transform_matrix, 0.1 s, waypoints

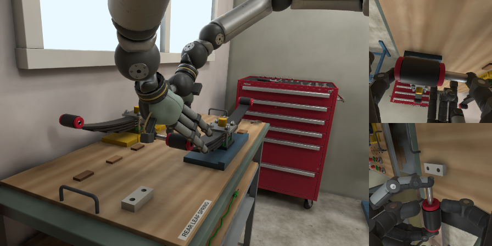R 585 46 165, 0 71 -70, -1 -70 -71, 24, tips 0 -22 129, 23 95 135, 0 20 131, -23 102 129. L 541 80 147, -1 -64 -77, 100 5 -5, 88, tips 0 56 147, 23 -80 144, 0 -50 149, -23 -79 145. Base. Camera 272 622 343, 40 -88 -26, -91 -42 5
right matrix: 1.000 -0.008 0.000 0.585 -0.006 -0.705 0.710 0.046 -0.005 -0.710 -0.705 0.165; gripper: 0.024; thumb: 0.000 -0.022 0.129; index: 0.023 0.095 0.135; middle: 0.000 0.020 0.131; ring: -0.023 0.102 0.129
left matrix: -0.075 0.997 -0.006 0.541 0.769 0.054 -0.637 0.080 -0.634 -0.053 -0.771 0.147; gripper: 0.088; thumb: 0.000 0.056 0.147; index: 0.023 -0.080 0.144; middle: 0.000 -0.050 0.149; ring: -0.023 -0.079 0.145
base: 0.000 0.000 0.000

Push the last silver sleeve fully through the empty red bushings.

right matrix: 1.000 -0.008 0.000 0.585 -0.006 -0.705 0.709 0.046 -0.005 -0.709 -0.705 0.166; thumb: 0.000 -0.021 0.129; index: 0.023 0.099 0.132
left matrix: -0.083 0.997 -0.003 0.537 0.768 0.062 -0.637 0.080 -0.634 -0.055 -0.771 0.147; gripper: 0.072; thumb: 0.000 0.026 0.145; index: 0.023 -0.077 0.146; middle: 0.000 -0.004 0.140; ring: -0.023 -0.074 0.146
